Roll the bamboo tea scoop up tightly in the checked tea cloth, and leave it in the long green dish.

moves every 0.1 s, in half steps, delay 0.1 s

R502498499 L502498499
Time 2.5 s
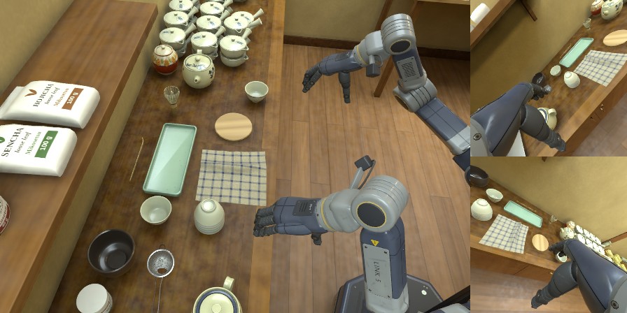C552 R571665440500600500407500537096t515488623i521606624m504606625r487607622l472604602e640673452 L536666336500600500593500463096t515512623i521394624m504394625r487393622l472396602e576677284

R502496499 L502496499
R502488499e498490501 L502486499e501488502
R504474499e498476501 L504474499e500476500
R504462499e500466500 L504464499e500466500
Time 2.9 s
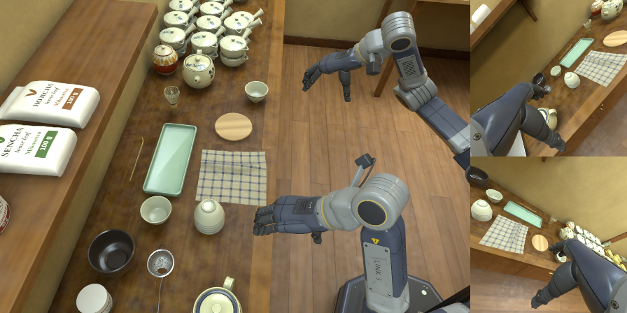C552 R570663440500600500407500537096t515488623i521606624m504606625r487607622l472604602e640672452 L536663336500600500593500463096t515512623i521394624m504394625r487393622l472396602e576676284

R504454499e499458496 L504454499e501458504
R502452499e496456495 L502450499e502454506
R502454499e497458497 L502454499e499456504
R502458499e500460500 L502458499e499460502
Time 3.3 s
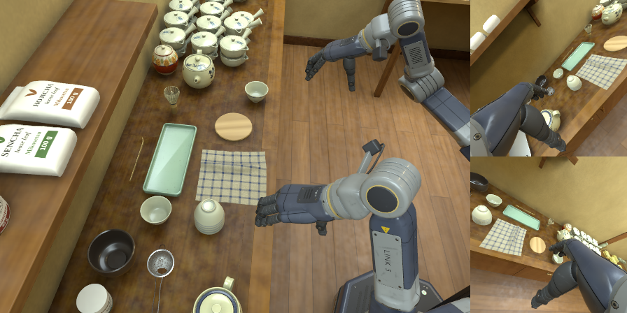C552 R571653440500600500407500537096t515488623i521606624m504606625r487607622l472604602e640662452 L536653336500600500593500463096t515512623i521394624m504394625r487393622l472396602e576666285

R502460499e500460500 L502460499e498462501
R504460499e498462501 L502460499e500462500
R504458499e498460499 L504458499e500460500
R502458499e499460498 L504458499e501460502
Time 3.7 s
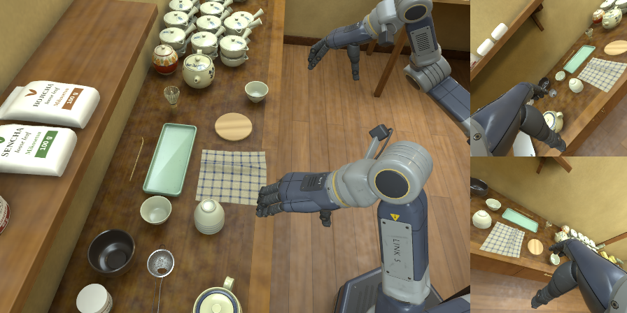C552 R571644440500600500407500537096t515488623i521606624m504606625r487607622l472604602e640653452 L536644336500600500593500463096t515512623i521394624m504394625r487393622l472396602e576657285

R502462499e499462498 L502462499e499464502
R502462499e498464499 L502462499e499464502
R502462499e498464501 L502462499e498464501
R504458499e498460501 L504458499e500460500
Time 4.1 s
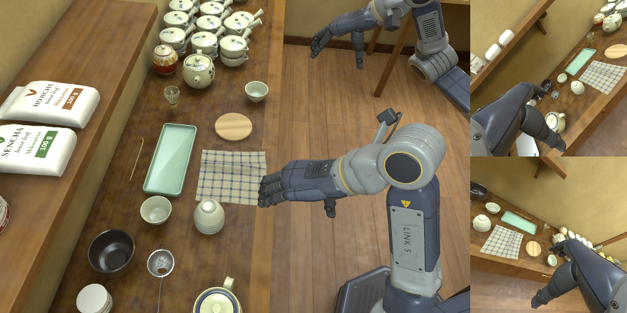C552 R570635440500600500407500537096t515488623i521606624m504606625r487607622l472604602e640644452 L536636336500600500593500463096t515512623i521394624m504394625r487393622l472396602e576649285

R504456499e500458500 L504456499e501458502
R504458499e499460498 L504456499e501460502
R502462499e498464499 L502462499e499464502
R502470499e499470502 L502470499e498470499
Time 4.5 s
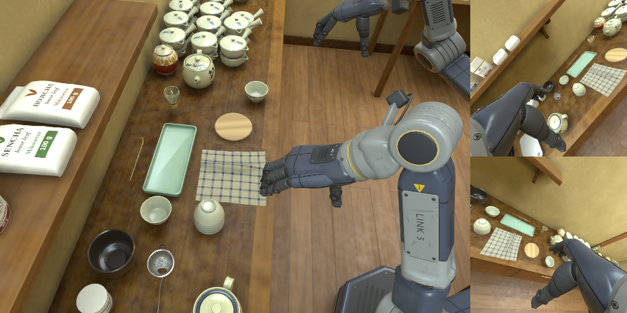C552 R571626440500600500407500537096t515488623i521606624m504606625r487607622l472604602e640635452 L536626336500600500593500463096t515512623i521394624m504394625r487393622l472396602e576639285

R502482499e499482504 L502482499e497482497
hold
hold
hold
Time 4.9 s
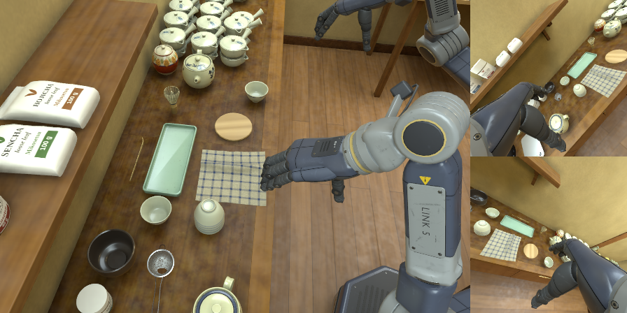C552 R570623440500600500407500537096t515488623i521606624m504606625r487607622l472604602e640631453 L536624336500600500593500463096t515512623i521394624m504394625r487393622l472396602e576635284

R504496499
hold
hold
Ri499500500m500490500r500497501
Ri497500500m500466493r500476499l501488505
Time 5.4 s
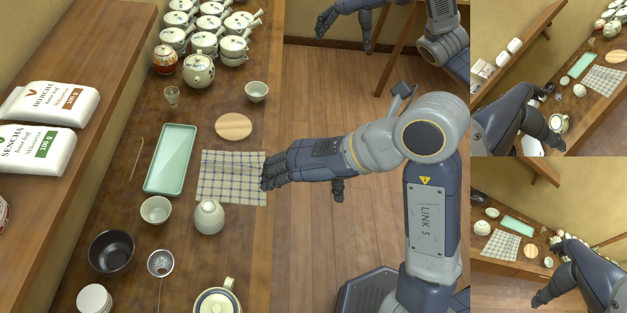C552 R571623440500600500407500537096t515488623i521606624m504606625r487607622l472604602e640631453 L536623336500600500593500463096t515512623i521394624m504394625r487393622l472396602e576635284

Ri495500500m501445471r501442481l504457504
Ri495500500m502449457r502439455l507437481
Rm502471460r503460449l506448456
Rm501491479l503475456
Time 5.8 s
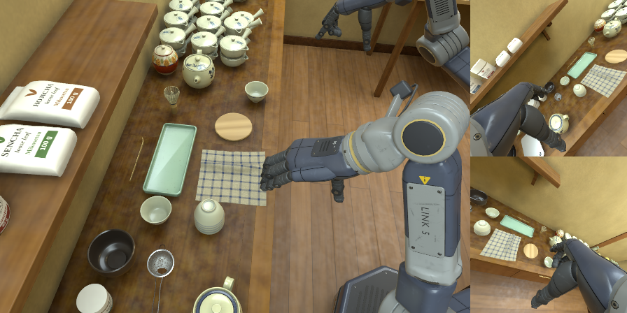C552 R570623440500600500407500537076t515488623i517605624m505553600r488552605l476563606e640631453 L536623336500600500593500463096t515512623i521394624m504394625r487393622l472396602e576635284

Rm501498492l501497476
Rm500500495l500502493
Rm500500495r500500498l500501497
Rr500500498l500501497 Li499500500m500508500r500502501
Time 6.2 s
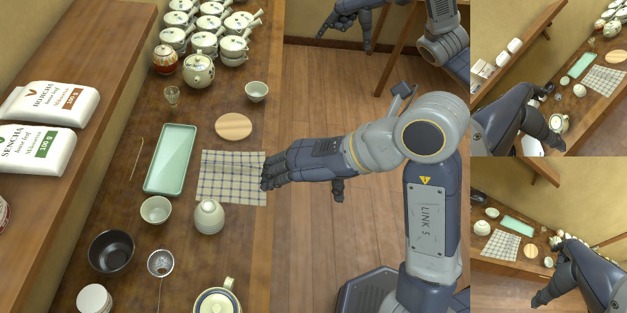C552 R571623440500600500407500537072t515488623i515605624m506543578r490540570l479538563e640631452 L536623336500600500593500463096t515512623i521394624m504394625r487393622l472396602e576635284

Rr500500497 Li497500500m500530494r500525500l501510505
Li495500500m501553474r501555484l504540505
Li495500500m502552453r502561458l507563484
Lm502532456r502540445l506553458
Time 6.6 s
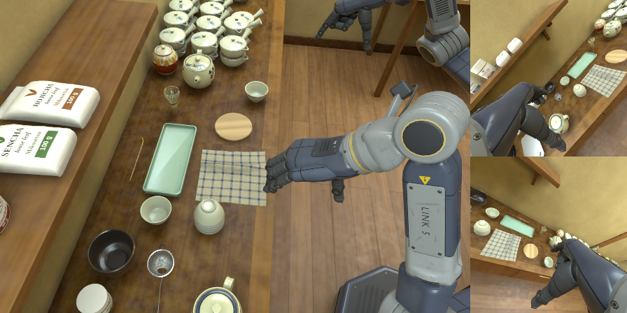C552 R571623440500600500407500537072t515488623i515605624m506544574r490540567l479539560e640631452 L536623336500600500593500463088t515512623i518394624m504424619r488419621l473408608e576635284

Lr501514460l503526456
Ll501504471
Lr501500496
R504502499t500503501i500492502 L507502502t500497501i500508502l500500495
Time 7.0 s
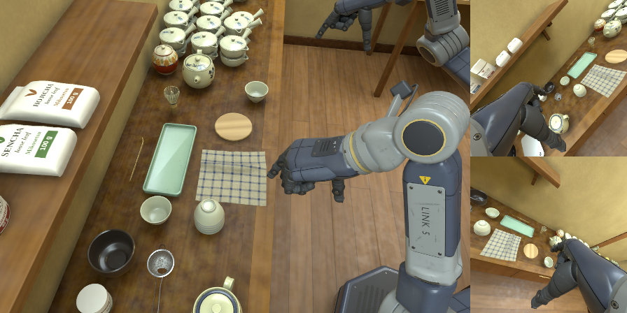C552 R571623440500600500407500537072t515488623i515605624m506544574r490540566l479539560e640631452 L536623336500600500593500463072t515512623i515395624m506456575r489460567l479461564e576635284

R509526502500504500500t500511502i500484500 L529526515500508500500t500489502i500516500e500518485
R516554504500508500500t500511501i500484497e525530531 L553556529500516500500t500489501i500516497e505530464
R519566507500510500500t500512501i500488493e544526540 L564572537500518500500t500488501i500512493e508528452
R521566507500510500500t500509497i501487483e547520537 L569574539500518500500t500491497i501513483e512520451
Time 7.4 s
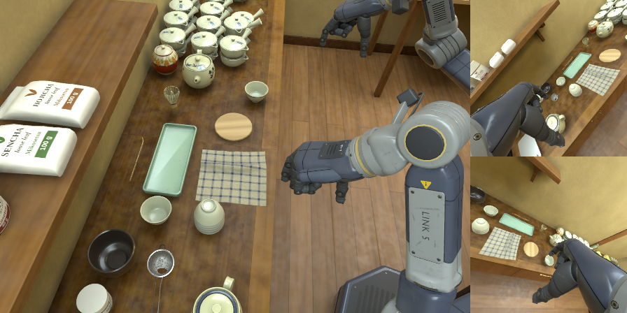C552 R572629440500600500408500540056t515497625i515590624m506544574r490540566l479539560e643634456 L542630339500600500590500457055t515503625i515410624m506456575r490460566l478461560e576638280

R520568505500510500500t500510492i501489486e548516532 L569574539502520499500t500490492i501511486e515510455
R518568505498510501500t500511484i501490490e547512529 L566574538502520499500t500489484i501510490e518500458
R516570506498510501500t500510485i501491498e537522523 L566574536501518498500t500490485i501509498e514502467
R516568506500510500500t501511489i501495500e526536518 L566574536501520498500t501489489i501505500e503518489
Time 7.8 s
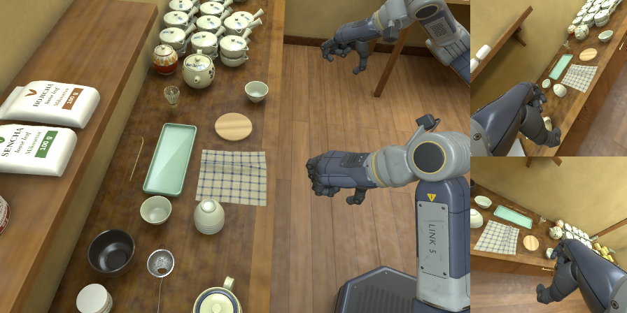C552 R576645442500600500412500547035t516510618i516576608m506544574r490540566l479539560e654638464 L556647348499600500583501445035t516490618i516424608m506456575r490460566l478461560e579641270

R518568505500510500500t501511495i500495500e518540514 L566574538500520500500t501489495i500505500
R518568505500510500500t501510498i500496500 L566574538500518500500t501490498i500504500
R518568505500510500500t500503499 L566574538502518499500t500497499
R518568505500510500500 L566572538502520499500
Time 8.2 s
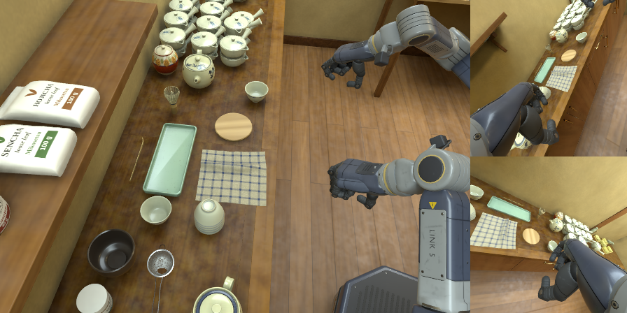C552 R579660443500600500416500554019t517523607i517569608m506544574r490540566l479539560e659647467 L570664357500600500574500433019t517477607i517431608m506456575r490460566l478461560e579646269

R518568505500510500500t500499500 L566572538500520500500t500501500
R516568506500510500500t501503500e522536506 L566572536500518500500t501497500e489532528
R516568506500510500500 L566574536500518500500e489532530
R518564504500510500500t500501500i500498499 L563570535500518500500t500499500i500502499m500500499e490530532
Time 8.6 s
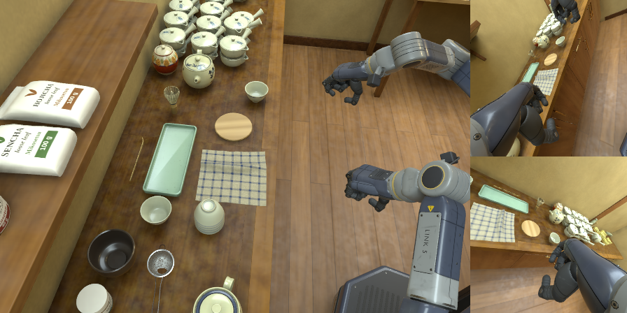C552 R582676445500600500420500560017t517524606i517567608m506544574r490540566l479539560e664656469 L585680365500600500564500423016t517476606i517433608m506456575r490460566l478461560e576655275

R513540501t500502499i501496498m500500499r500501498l500500498 L541542522500512500500t500498499i501504498m500500498r500500498l501499499
Rt499500500i500499500m500500501r500501500l500500499 L514512506t499500500i500501500m500500499r500500499l501500500
R501500498t500502500i500501500m500500501 L501502498t500498500i500499500m500500501
Rm500500501r500500501l500500501 L501498496502500499500m500500501r500500501
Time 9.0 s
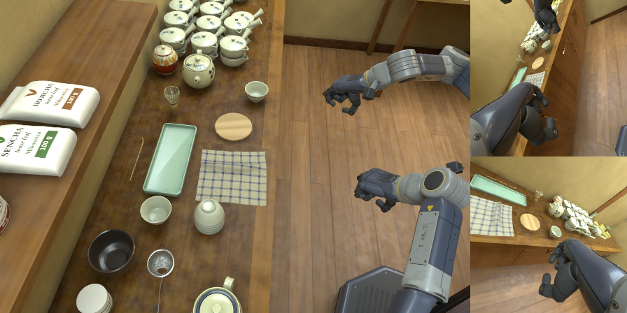C552 R585685446500600500423500564012t517527606i518564607m506544573r490540565l478539559e667661469 L594690371500600499557500418012t517473606i518436607m506456573r490460565l479461559e575658280

Ri500501500 L501498498i500499500
hold
hold
R504498499
L501498498
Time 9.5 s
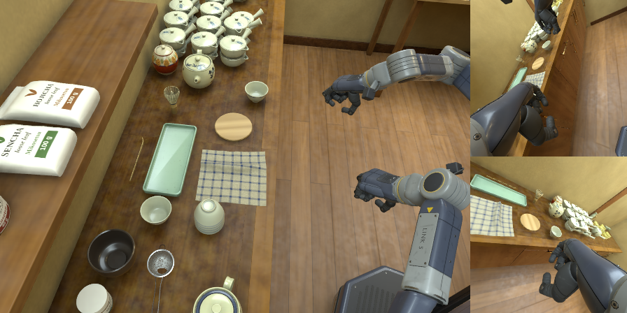C552 R585685445500600500423500564012t517528606i518566607m506543575r490541566l478539560e667661469 L593690370500600500557500418012t517472606i518434607m506457574r491460566l479461560e575659280

hold
hold
hold
R502498499 B502499502
B507497507
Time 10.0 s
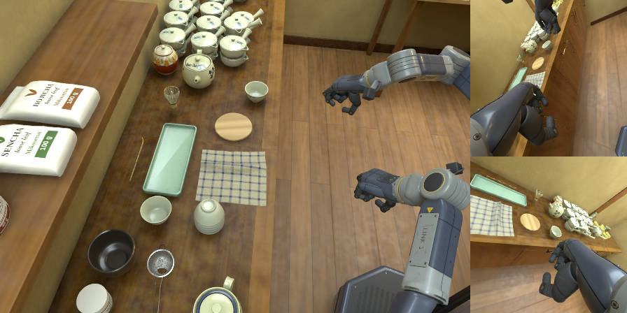C552 R585685445500600500423500564012t517528606i518566607m506543575r490541566l478539560e667661470 L593690370500600500557500418012t517472606i518434607m506457574r491460566l479461560e575659280

B516493515
B525488523
B533485530
B540482536
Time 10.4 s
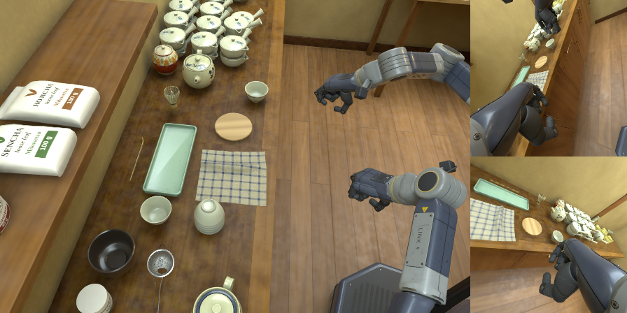C552 R576684446500600500420500560012t517528606i518566607m506543575r490541566l478539560e657661474 L588690371499600500560501420012t517472606i518434607m506457574r491460566l479461560e573659280

R500500500 B546480542
B550479547
B553478549
B555477550
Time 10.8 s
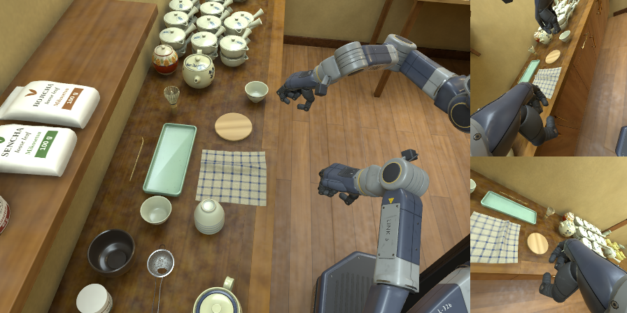C552 R547685447500600500413500550012t517528606i518566607m506543575r490541566l478539560e624661484 L569690374500600500570500428012t517472606i518434607m506457574r491460566l479461560e566659281

B555477550
B553478549
B549479546
B545480542
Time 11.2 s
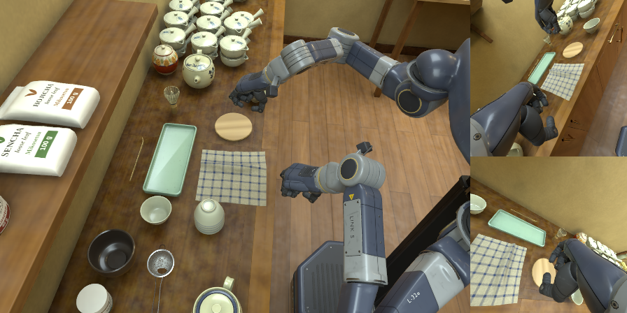C552 R513685442500600500407500536012t517528606i518566607m506543575r490541566l478539560e584661491 L545690374500600500580500440012t517472606i518434607m506457574r491460566l479461560e557659281

B539482537
B532486530
B524489522
B516493515
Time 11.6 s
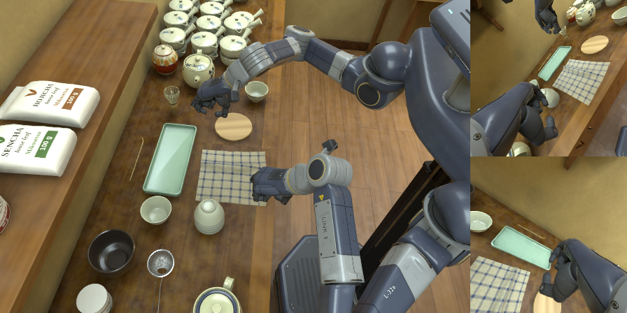C552 R489685435500600500403500525012t517528606i518566607m506543575r490541566l478539560e553661492 L529690371500600500586500450012t517472606i518434607m506457574r491460566l479461560e551659281

B507497507
hold
hold
hold
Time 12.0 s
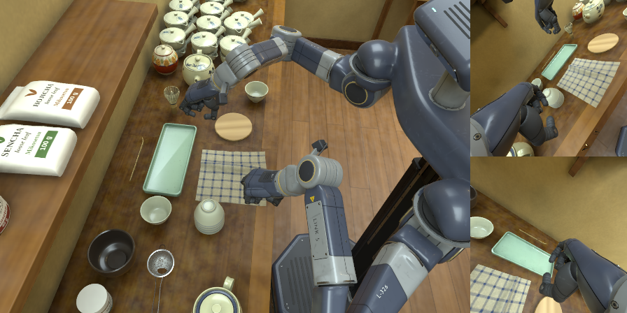C552 R483685433500600500402500522012t517528606i518566607m506543575r490541566l478539560e546661492 L525690370500600500588500452012t517472606i518434607m506457574r491460566l479461560e550659280

hold
hold
hold
hold
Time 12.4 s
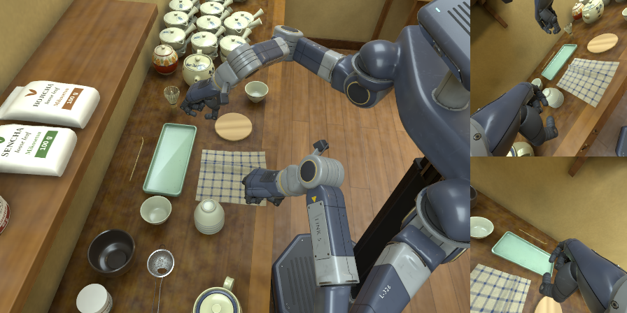C552 R483685433500600500402500522012t517528606i518566607m506543575r490541566l478539560e546661491 L525690370500600500588500452012t517472606i518434607m506457574r491460566l479461560e550659280

hold
R477506500
R451516501
R444520501
